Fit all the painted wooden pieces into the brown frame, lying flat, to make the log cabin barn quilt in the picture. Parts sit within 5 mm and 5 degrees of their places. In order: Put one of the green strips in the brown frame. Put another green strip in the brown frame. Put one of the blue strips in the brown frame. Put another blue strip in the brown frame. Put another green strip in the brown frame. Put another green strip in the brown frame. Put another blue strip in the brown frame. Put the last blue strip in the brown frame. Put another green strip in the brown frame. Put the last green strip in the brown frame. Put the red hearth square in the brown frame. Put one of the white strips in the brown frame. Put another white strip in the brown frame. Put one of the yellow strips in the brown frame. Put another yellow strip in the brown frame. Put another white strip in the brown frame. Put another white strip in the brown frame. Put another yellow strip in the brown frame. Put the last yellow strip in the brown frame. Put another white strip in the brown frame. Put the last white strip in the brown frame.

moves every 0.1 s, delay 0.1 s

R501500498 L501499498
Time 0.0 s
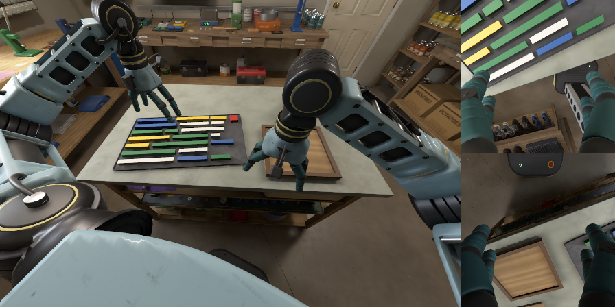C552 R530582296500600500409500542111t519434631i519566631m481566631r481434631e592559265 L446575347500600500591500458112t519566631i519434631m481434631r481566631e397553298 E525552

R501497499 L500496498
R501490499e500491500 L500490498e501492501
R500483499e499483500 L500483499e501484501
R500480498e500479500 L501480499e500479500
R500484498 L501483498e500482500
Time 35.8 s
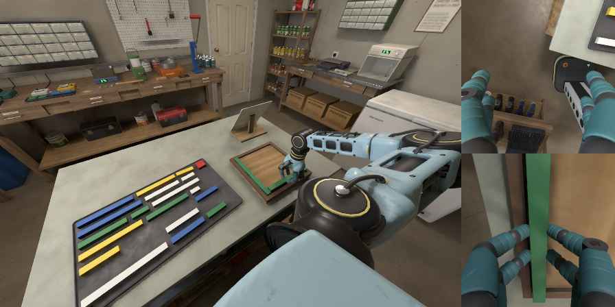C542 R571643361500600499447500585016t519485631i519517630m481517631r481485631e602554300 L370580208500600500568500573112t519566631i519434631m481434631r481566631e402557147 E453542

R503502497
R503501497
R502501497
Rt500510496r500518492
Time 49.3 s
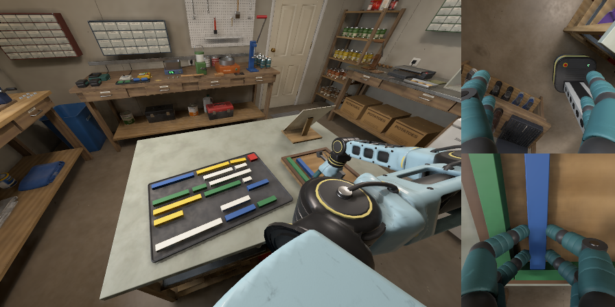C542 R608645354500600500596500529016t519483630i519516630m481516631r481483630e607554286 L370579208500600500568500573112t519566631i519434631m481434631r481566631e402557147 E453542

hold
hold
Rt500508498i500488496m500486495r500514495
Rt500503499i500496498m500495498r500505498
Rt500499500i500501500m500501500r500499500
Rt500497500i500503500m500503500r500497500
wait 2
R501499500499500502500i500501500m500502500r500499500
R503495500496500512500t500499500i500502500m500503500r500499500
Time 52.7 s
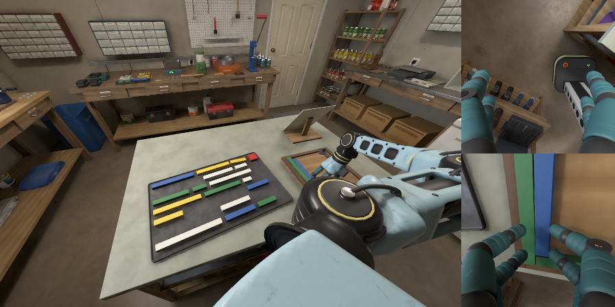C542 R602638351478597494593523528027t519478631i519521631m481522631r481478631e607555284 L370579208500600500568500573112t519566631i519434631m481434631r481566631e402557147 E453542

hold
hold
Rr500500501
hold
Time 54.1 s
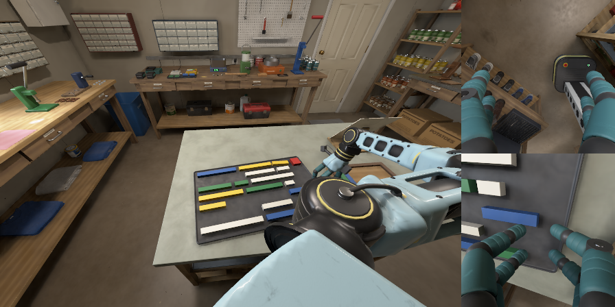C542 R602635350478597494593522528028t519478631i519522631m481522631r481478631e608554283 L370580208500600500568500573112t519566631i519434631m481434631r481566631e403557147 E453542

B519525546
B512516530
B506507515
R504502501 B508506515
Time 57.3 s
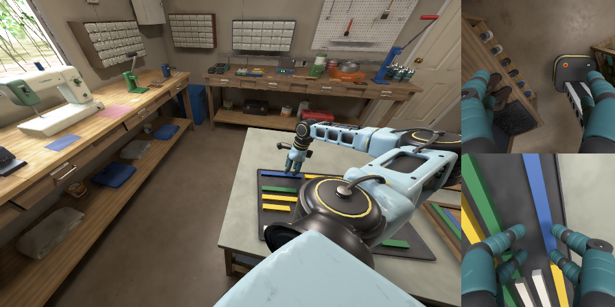C542 R572636368497600499528502596028t519478631i519522631m481522631r481478631e601554302 L370579208500600500568500573112t519566631i519434631m481434631r481566631e402557147 E453542

R490521504
R497513501
hold
hold
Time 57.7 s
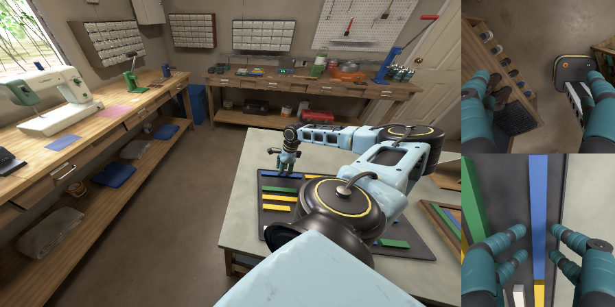C542 R566642371500600500511500599028t519478631i519522631m481522631r481478631e598556308 L370579208500600500568500573112t519566631i519434631m481434631r481566631e402557146 E453542

hold
hold
R500506500
R501512500
R501517500
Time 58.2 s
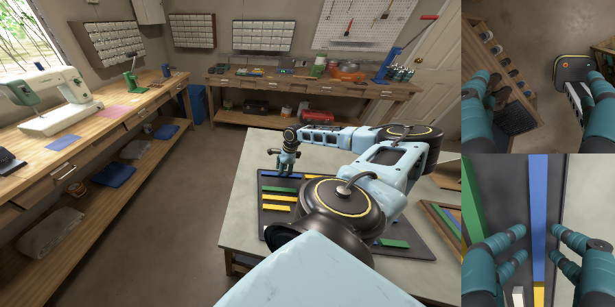C542 R566643371500600500511500599028t519478631i519522631m481522631r481478631e597556309 L370579208500600500568500573112t519566631i519434631m481434631r481566631e402557147 E453542

R501517499
R501512499
hold
hold
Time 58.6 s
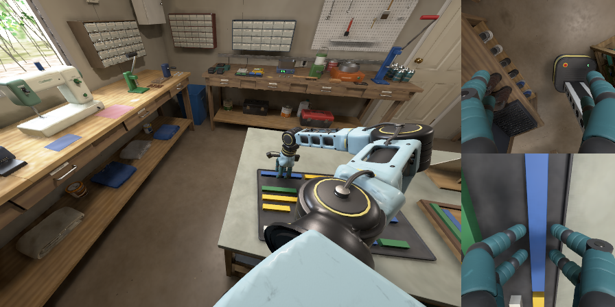C542 R566648371500600500511500599028t519478631i519522631m481522631r481478631e596556311 L370579208500600500568500573112t519566631i519434631m481434631r481566631e402557147 E453542

R501500499
hold
hold
Rt500506500i500495500m500496500r500506500
hold
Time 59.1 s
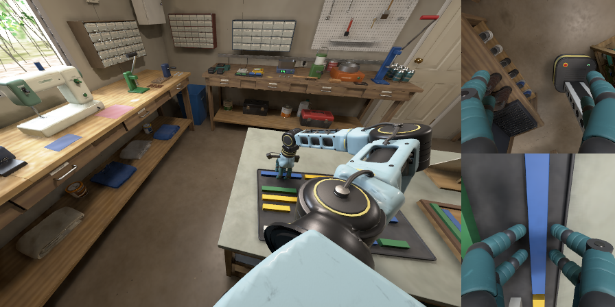C542 R567649371500600500511500599027t519478631i519522631m481522631r481478631e596556311 L370579208500600500568500573112t519566631i519434631m481434631r481566631e402557147 E453542

Rm500496500r500506499
Rt500503499i500495500m500496500
Rt500503499i500497499m500498499r500504498
Rt500507497i500490496m500490496r500511496
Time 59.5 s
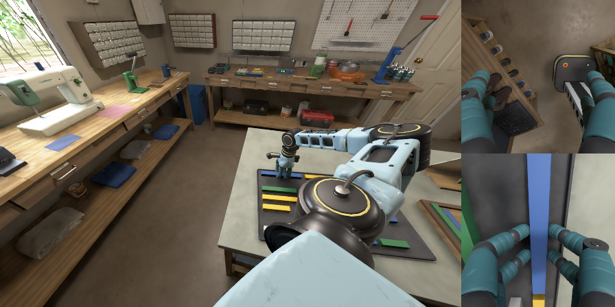C542 R567649371500600500511500599019t519483631i519519631m481519631r481483631e596556311 L370579208500600500568500573112t519566631i519434631m481434631r481566631e402557147 E453542

Rt500512495i500483493m500483493r500518493
Rt500513495i500480492m500481492r500520492
R500492499
R500478499r500518492
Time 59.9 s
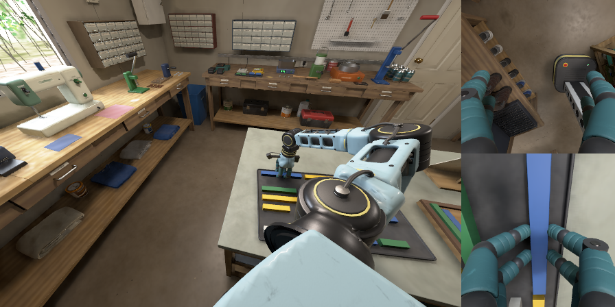C542 R567649371500600500511500599016t519485630i519518631m481518630r481485631e596556311 L370579208500600500568500573112t519566631i519434631m481434631r481566631e402557147 E453542

R500466499
R500459499
R501465499
R501477499
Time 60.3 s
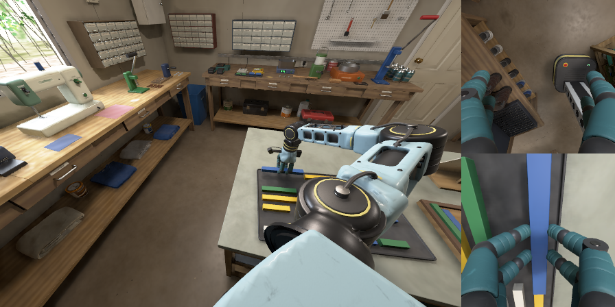C542 R566639371500600500511500599016t519485630i519518631m481518630r481485631e598555308 L370579208500600500568500573112t519566631i519434631m481434631r481566631e402557147 E453542

hold
hold
hold
hold
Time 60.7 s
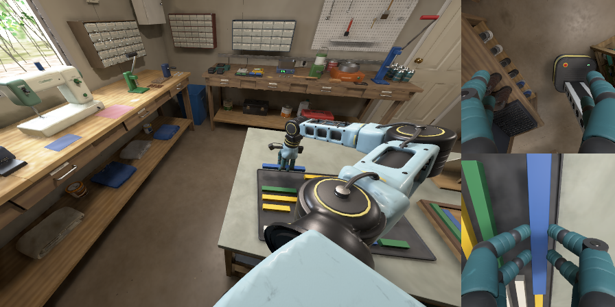C542 R566635371500600500511500599016t519485630i519518631m481518630r481485631e599554306 L370579208500600500568500573112t519566631i519434631m481434631r481566631e402557147 E453542

hold
R500499499 B498498496
B492493484
B483486467
B474480451
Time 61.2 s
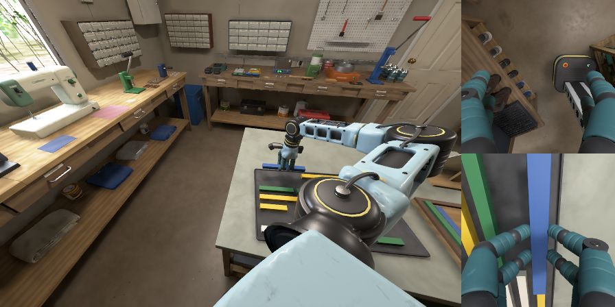C542 R567635371501600500511500599016t519485630i519518631m481518630r481485631e598554308 L371580208501600500568500573112t519566631i519434631m481434631r481566631e404557145 E453542

B467475438
B462472431
B461471429
B463472433
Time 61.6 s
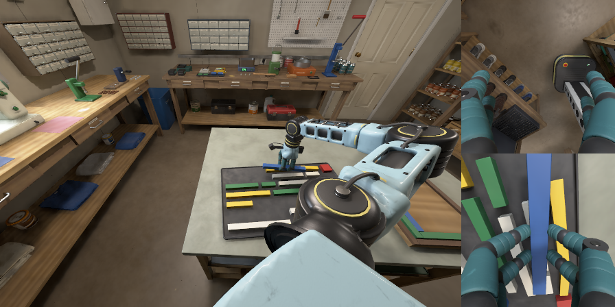C542 R567635371500600500511500599016t519485630i519518631m481518630r481485631e594554308 L371579208500600500568500573112t519566631i519434631m481434631r481566631e401557143 E453542

B469476441
B476481453
B484488469
B492494485
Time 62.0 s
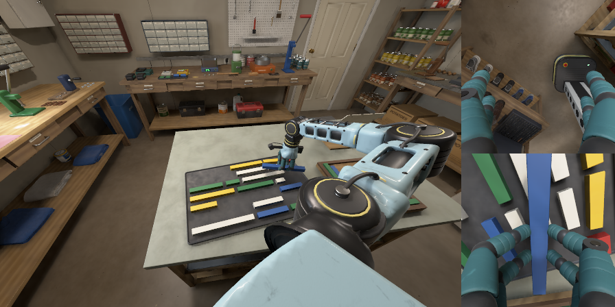C542 R566635371500600500511500599016t519485630i519518631m481518630r481485631e595554307 L370579208500600500568500573112t519566631i519434631m481434631r481566631e400557145 E453542

B494492485
B489484471
B483476456
B481474452
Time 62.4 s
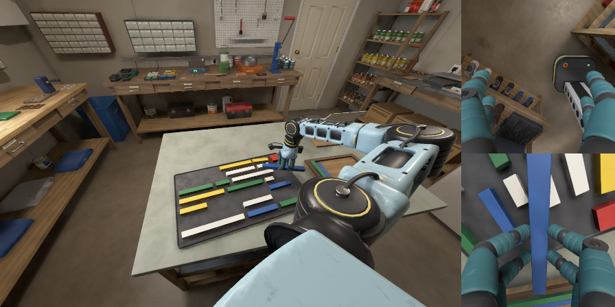C542 R568634372501600500511500599016t519485630i519518631m481518630r481485631e599554309 L371581208501600500568499573112t519566631i519434631m481434631r481566631e405557145 E453542

B484478460
B491488477
hold
hold
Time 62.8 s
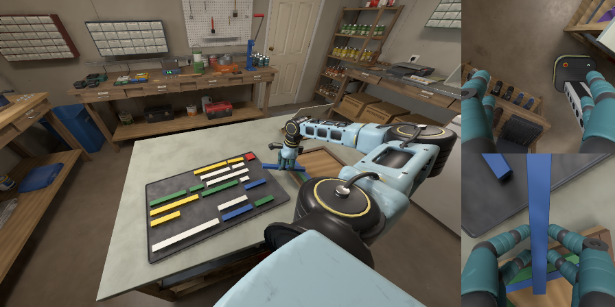C542 R565636371499600500511500599016t519485630i519518631m481518630r481485631e595554306 L369578208499600499568501573112t519566631i519434631m481434631r481566631e399557145 E453542

Rt500511496i500480491m500481492r500517493
hold
hold
hold
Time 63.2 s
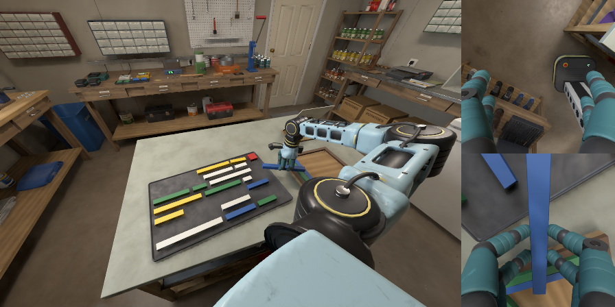C542 R567635371500600500511500599016t519485630i519517630m481517630r481485631e599554307 L371580208500600500568500573112t519566631i519434631m481434631r481566631e403557147 E453542

hold
hold
hold
hold
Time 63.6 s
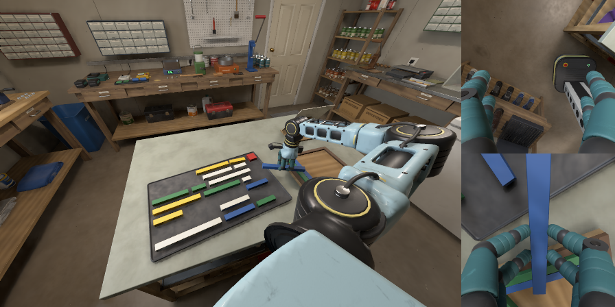C542 R566635371500600500511500599016t519485630i519517630m481517630r481485631e599554307 L370580208500600500568500573112t519566631i519434631m481434631r481566631e402557147 E453542

hold
R514500497500498500500
R527499494500495500500
R545499491500492500500
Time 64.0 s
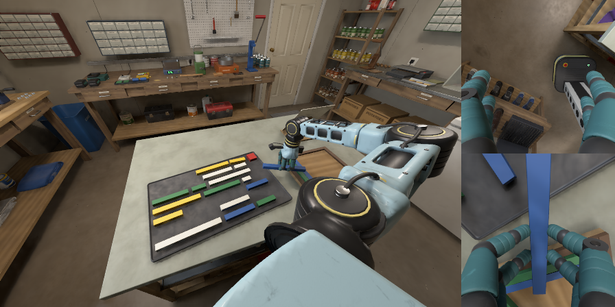C542 R568635371500600500510500599016t519485630i519517630m481517630r481485631e599554306 L370579208500600500568500573112t519566631i519434631m481434631r481566631e402557146 E453542

R557499488500489500500
R566500487500488500500
R570500486500487500500e511499475
R570500486500487500500e510503475
